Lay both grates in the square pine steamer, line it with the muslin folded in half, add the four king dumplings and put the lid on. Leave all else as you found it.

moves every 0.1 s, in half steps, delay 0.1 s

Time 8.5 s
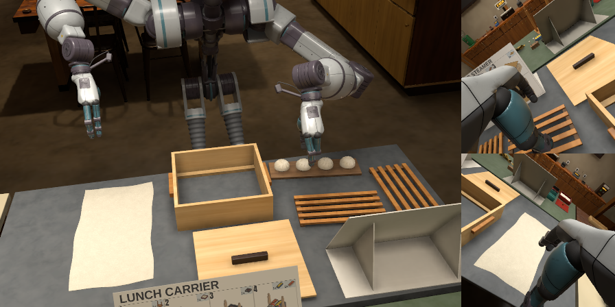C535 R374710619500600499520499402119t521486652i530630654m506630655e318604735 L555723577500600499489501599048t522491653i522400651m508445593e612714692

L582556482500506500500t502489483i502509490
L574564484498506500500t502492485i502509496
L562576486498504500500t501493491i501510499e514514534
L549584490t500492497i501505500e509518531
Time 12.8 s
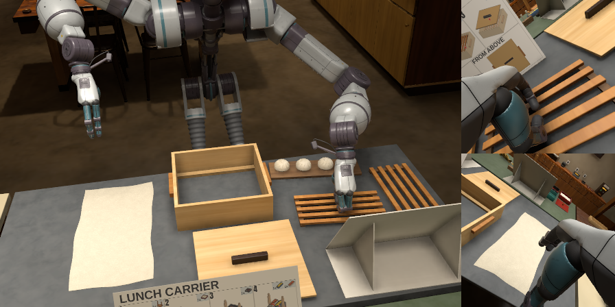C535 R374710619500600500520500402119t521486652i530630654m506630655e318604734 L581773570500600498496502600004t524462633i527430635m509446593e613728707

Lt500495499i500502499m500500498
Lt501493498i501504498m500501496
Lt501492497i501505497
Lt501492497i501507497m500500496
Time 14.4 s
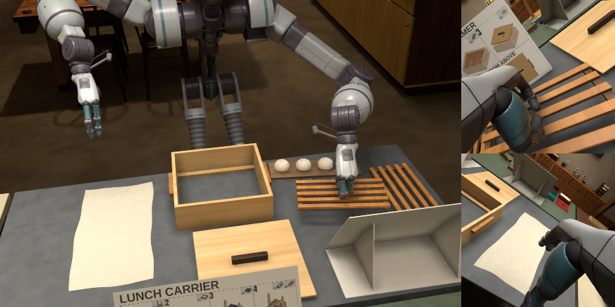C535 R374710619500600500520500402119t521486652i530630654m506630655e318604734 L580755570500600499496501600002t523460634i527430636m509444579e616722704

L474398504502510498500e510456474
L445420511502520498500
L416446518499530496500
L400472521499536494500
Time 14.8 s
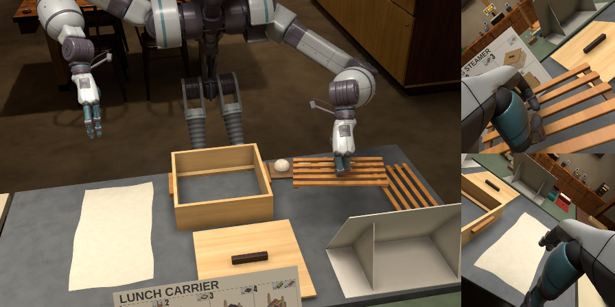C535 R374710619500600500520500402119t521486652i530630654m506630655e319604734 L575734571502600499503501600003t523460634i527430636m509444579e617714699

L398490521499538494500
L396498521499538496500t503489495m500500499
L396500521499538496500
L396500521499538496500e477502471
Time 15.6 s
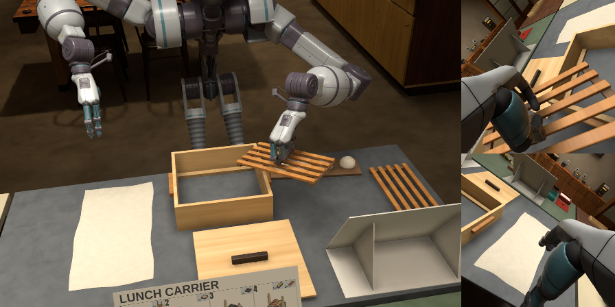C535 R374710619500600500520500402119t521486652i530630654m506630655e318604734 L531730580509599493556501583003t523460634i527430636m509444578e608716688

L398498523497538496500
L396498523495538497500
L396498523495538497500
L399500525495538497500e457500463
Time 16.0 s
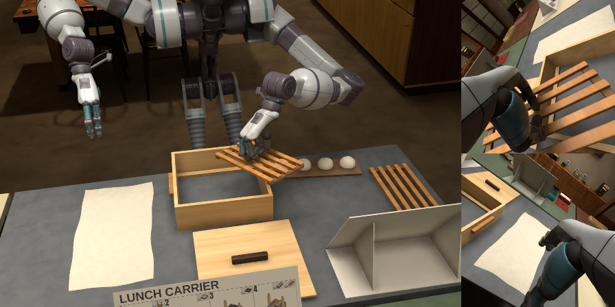C535 R374710619500600500520500402119t521486652i530630654m506630655e318604734 L508730585510599487577501564003t523460634i527430636m509444578e600718680

L398498523496536499500e457498463
L398498523496536499500
L398498523494538499500
L404498522494536501500
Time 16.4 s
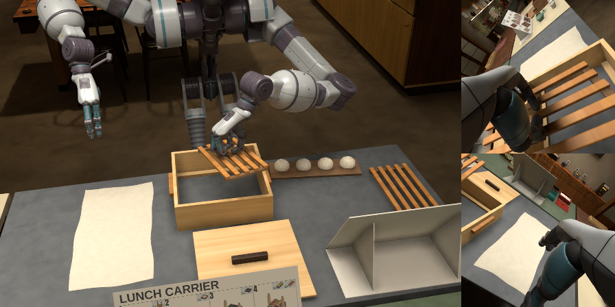C535 R374710619500600500520500402119t521486652i530630654m506630655e318604734 L486730590508598481592500540003t523460634i527430636m509444578e590718672

L414498520496532501500
L434500515498524500500
L455498510498518500500
L479498506
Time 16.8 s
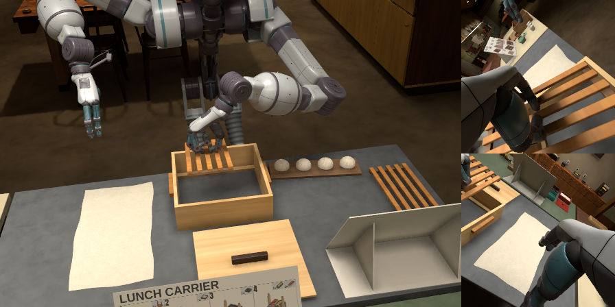C535 R374710619500600500520500402119t521486652i530630654m506630655e318604734 L467730594504597476598501517003t523460634i527430636m509444578e579718665

L492498503
hold
hold
L497514496502494500500
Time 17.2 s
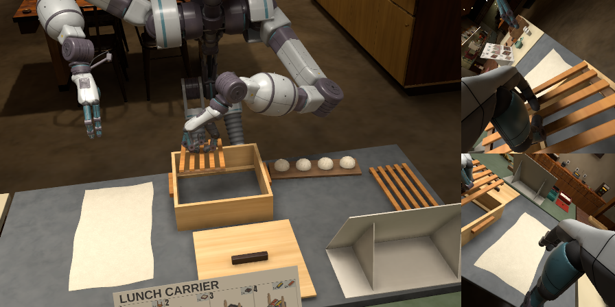C535 R374710619500600500520500402119t521486652i530630654m506630655e318604734 L464730595502597476599501513003t523460634i527430636m509444578e577719664

L495530493504490499500
L493548493504492499500
L495556497
L496556501
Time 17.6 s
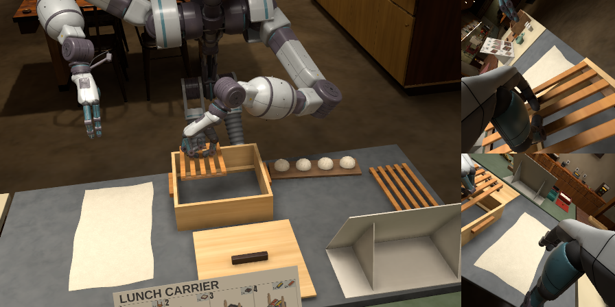C535 R374710619500600500520500402119t521486652i530630654m506630655e318604734 L463736593504597478598500518003t523460634i527430636m509444578e576721664

L496548499
L496542501
L494536501
L496532499
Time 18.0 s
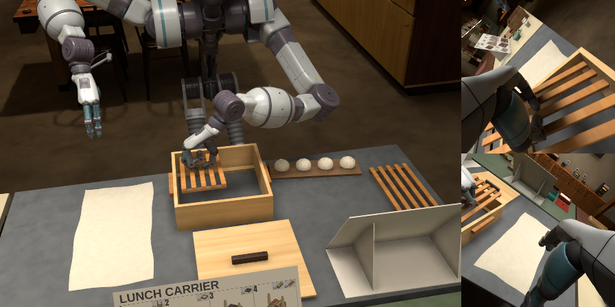C535 R374710619500600500520500402119t521486652i530630654m506630655e318604734 L463747593504598478598500519003t524460634i527430636m509444578e575727667

L496532499t503488495
L496530499502500502500
L494526499504500501500
L494522499506500501500
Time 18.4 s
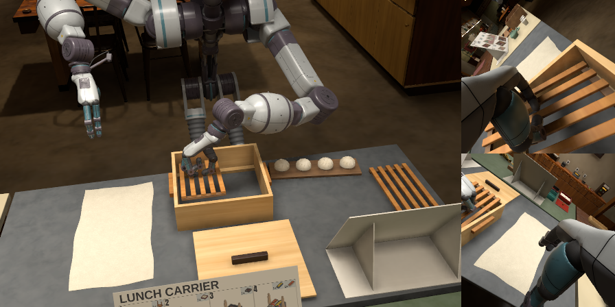C535 R374710619500600500520500402119t521486652i530630654m506630655e318604734 L462754593504598479598500519003t524460634i527430636m509444578e574730669

L494518499510500500500
L494516499512500502500
L493514497512500502500
L495516497511500502500e491498493
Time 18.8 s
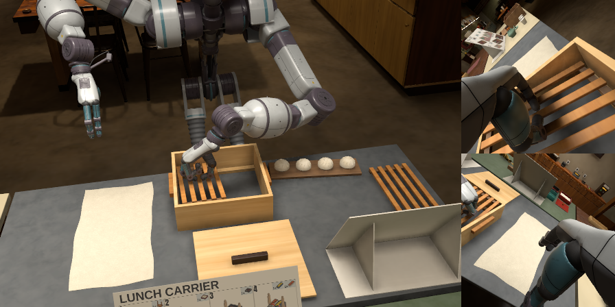C535 R374710619500600500520500402119t521486652i530630654m506630655e318604734 L460759593503599486598500519003t524460634i527430636m509444578e572731669

L496518499511500502500
L498524498512500502500
L498526498512500500500
L498528498512500500500
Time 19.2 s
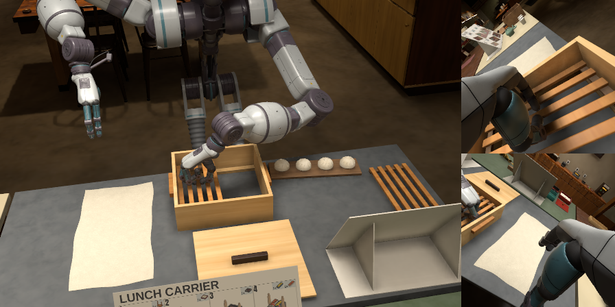C535 R374710619500600500520500402119t521486652i530630654m506630655e318604734 L459763593501600495598500518003t524460634i527430636m509444578e569732668

L500528498511498502500
L502524498506498501500
L500516500502500500500
hold
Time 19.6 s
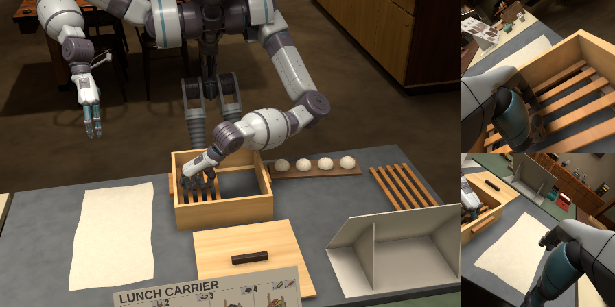C535 R374710619500600500520500402119t521486652i530630654m506630655e318604734 L459769593500600502598499519003t524460634i527430636m509444578e567734668

hold
L500502500
hold
Lt503491496i501507497
Lt501497499i500502499
Lt500501500i500499500
hold
Lt500502500i500498500
hold
Lt500504500i499496500
Lt500504500i499495501
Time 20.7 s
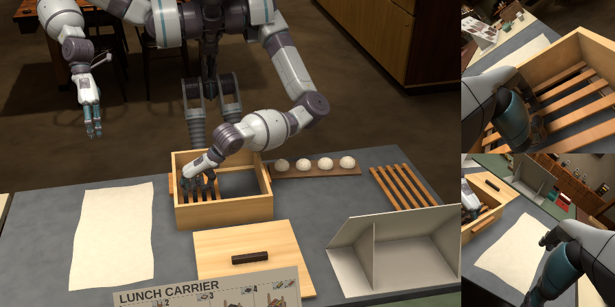C535 R374710619500600500520500402119t521486652i530630654m506630655e318604734 L459770593501600502598499519004t524462634i527429635m509444578e567734668

Lt500504500i499495501
Lt500503500i500495501
Lt500503501
Lt501500500m500501514
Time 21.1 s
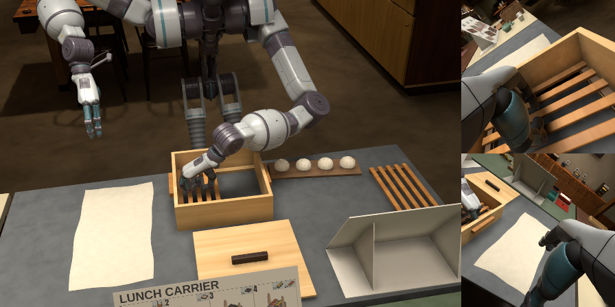C535 R374710619500600500520500402119t521486652i530630654m506630655e318604734 L459770593501600502598499519009t524465634i527426635m509444578e567734668

Lt500496500i499498500m500501515
Lt500495500i499499500
Lt500499499i499501500m500500504
Lt501498498i501503499m500500498
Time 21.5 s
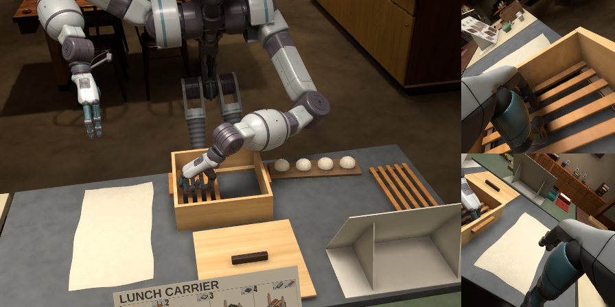C535 R374710619500600500520500402119t521486652i530630654m506630655e318604734 L459770593501600502598499519007t524462634i527424635m509446592e567734668

Lt501497498i501504499m500501496e514474489
Lt500498501i500498501m500500501e529448479
Lt500499501i499496502e532436474
Le528438475
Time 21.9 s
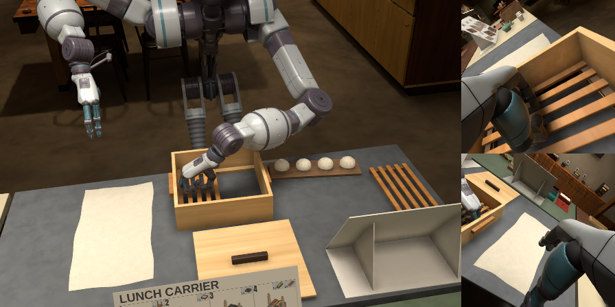C535 R374710619500600500520500402119t521486652i530630654m506630655e318604734 L459770593501600502598499519003t525460632i527427634m509446590e570728666

Li499497501e524438476
Le520438476
L498502500t499501501e516436477
Le512434478
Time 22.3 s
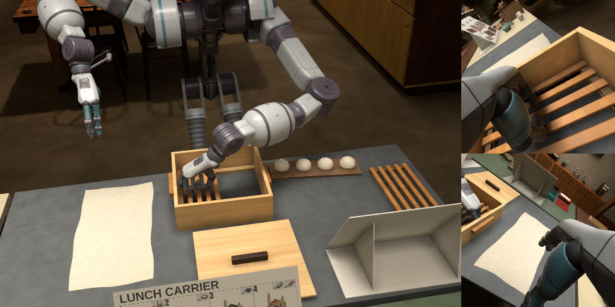C535 R374710619500600500520500402119t521486652i530630654m506630655e318604734 L459770593501600502598499519004t524459633i527424635m509446593e575715661

Li499497501e509434478
Lt500502501e507436481
Le503436481
Li499497502e497438480
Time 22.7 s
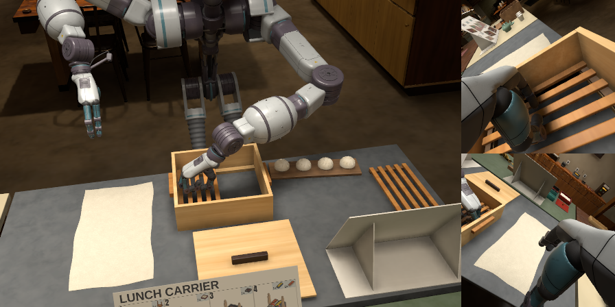C535 R374710619500600500520500402119t521486652i530630654m506630655e318604734 L459770593501600502598499519004t524459633i527424635m509446593e577700656

Lt500502502e498452486
hold
Lt500499500i499496502
Lt500499499
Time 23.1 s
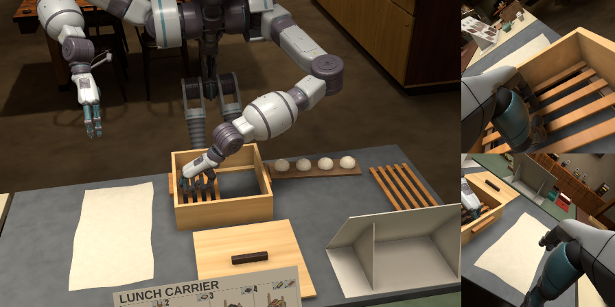C535 R374710619500600500520500402119t521486652i530630654m506630655e318604734 L459770593501600502598499519006t524461634i527424635m509446593e577691653

hold
hold
L498482498t500503500i499493502
L498458498i499492502
L500426498t500502500i499496501e508458497
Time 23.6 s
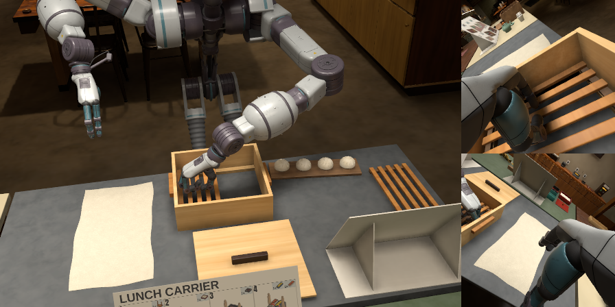C535 R374710619500600500520500402119t521486652i530630654m506630655e318604734 L459769593501600502598499519006t524461633i526422636m509446593e578690653

L504408501i500500499e514448498
L518398501i500502499e523444504
L538406500e535452512
L564418497i500502499e551462526
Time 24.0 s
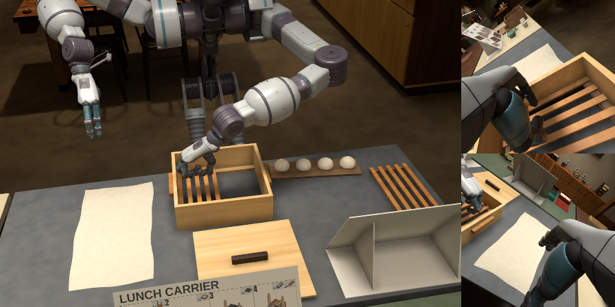C535 R374710619500600500520500402119t521486652i530630654m506630655e318604734 L461751593501600502598499519010t524463633i526419636m509446593e581680653

L587444500e563478536
L603466499e568492545
L609486500e569500549
L611496500500502502500e565502550
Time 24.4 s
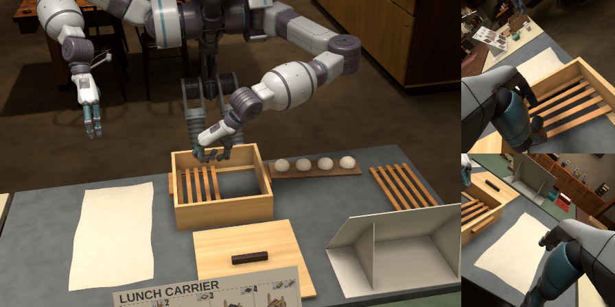C535 R374710619500600500520500402119t521486652i530630654m506630655e318604734 L478738593501600502598499519009t524463633i526420635m509446593e594675661

L609502500e559506549
L609500498e555506552
L609502500e551504550
L611502500e547504549
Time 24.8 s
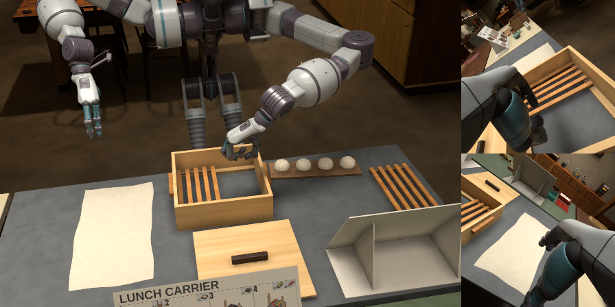C535 R374710619500600499520499402119t521486652i530630654m506630655e318604735 L502737593499600501598500518009t524463633i526421635m509446593e607676672

L609502500e545504549
L609498498e540502548
L609500500e536500545
L609500500500502500500e534500545
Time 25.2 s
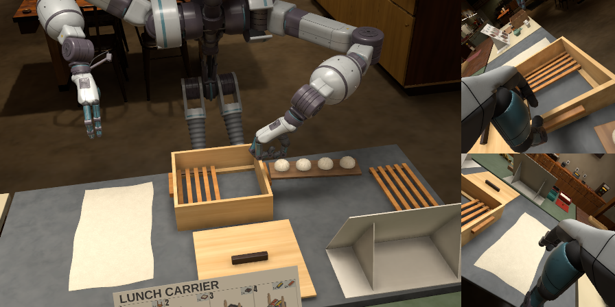C535 R374710619500600500520500402119t521486652i530630654m506630655e318604734 L526737593499600501598500518009t524463633i526421635m509446593e618677683

L609502500e529502542
L609502500e527500540
L609500498e522502535
L608500500e519502531
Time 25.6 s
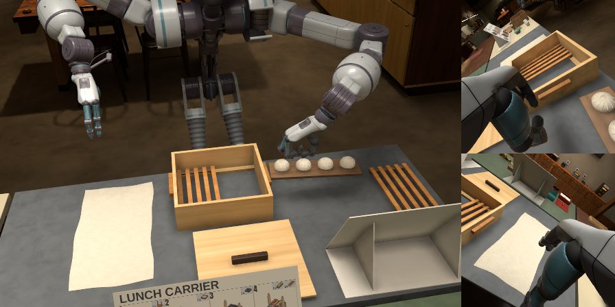C535 R374710619500600499520499402119t521486652i530630654m506630655e318604734 L549737593499600501598501517009t524463633i526421635m509446593e625677693

L609500500e517500528
L609502500e514500524
L609500498e512498520
L607500498498502500500e511494516
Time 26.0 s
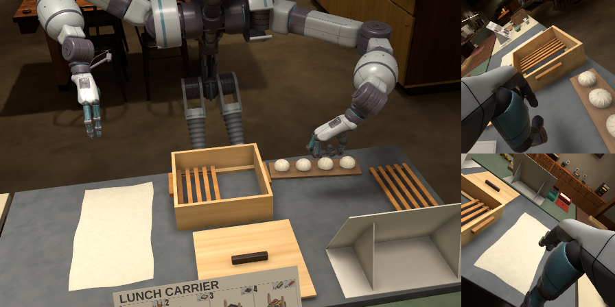C535 R374710619500600500520500402119t521486652i530630654m506630655e318604734 L573737593499600501598501517009t524463633i526421635m509446593e628677700

L609500500
L609500500
L609498500
L609502500e497496494
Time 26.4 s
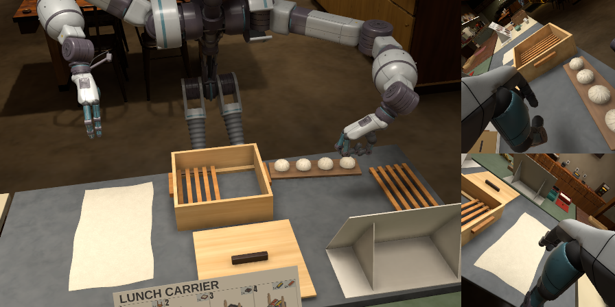C535 R374710619500600499520500402119t521486652i530630654m506630655e319604735 L597737593498600500599502516009t524463633i526421635m509446593e630677703

L609504498e492492489
L607506498e489498482
L605514499e484504474
L599534500e479512461
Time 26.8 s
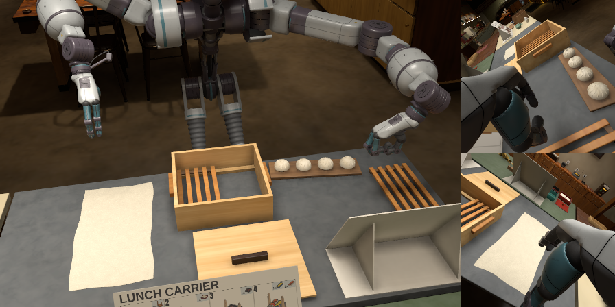C535 R374710619500600499520499402119t521486652i530630654m506630655e318604734 L621737593498600500599502516009t524463633i526421635m509446593e629677701

L587554498500500498500e472518456
L560576498
L536582498
L516574499
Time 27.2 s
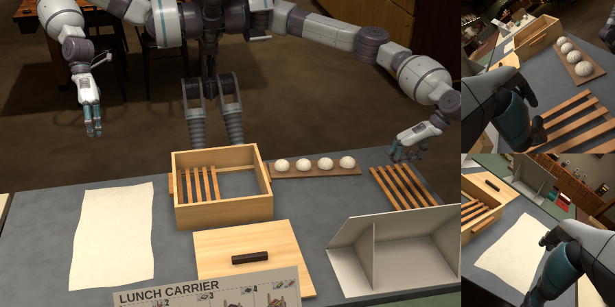C535 R374710619500600499520500402119t521486652i530630654m506630655e318604734 L639748593497600500599503516009t524463633i526421635m509446593e623681692

L504550497
L498526498
hold
hold
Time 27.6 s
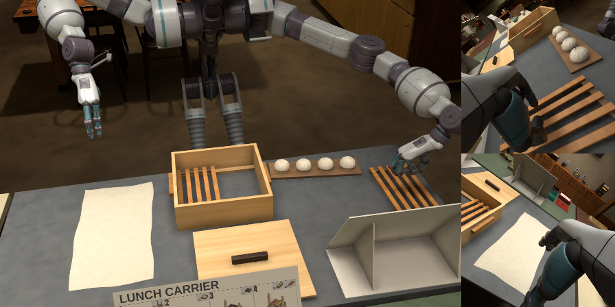C535 R374710619500600500520500402119t521486652i530630654m506630655e318604734 L641759593498600500599502516009t524463633i526421635m509446593e620687688

hold
L500516498500502500500
L497532496
L495546495
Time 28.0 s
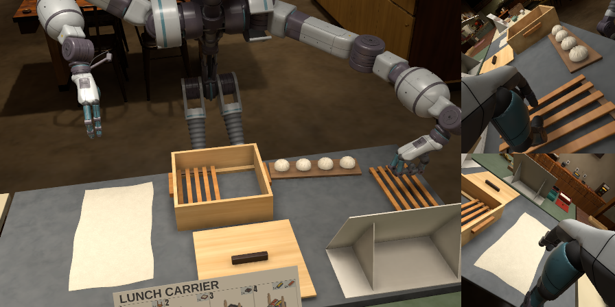C535 R374710619500600500520500402119t521486652i530630654m506630655e318604734 L641760593498600500599502516009t524463633i526421635m509446593e619687688

L497550494
L500544498
L500532498
L500522500
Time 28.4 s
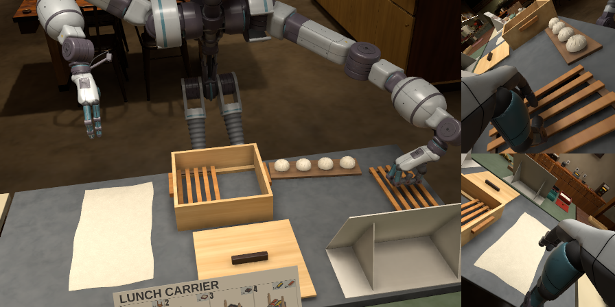C535 R374710619500600500520500402119t521486652i530630654m506630655e318604734 L640771592498600500599502515009t524463633i526421635m509446593e615693684

L498518500
L500510500
hold
Lt500500499m500500499
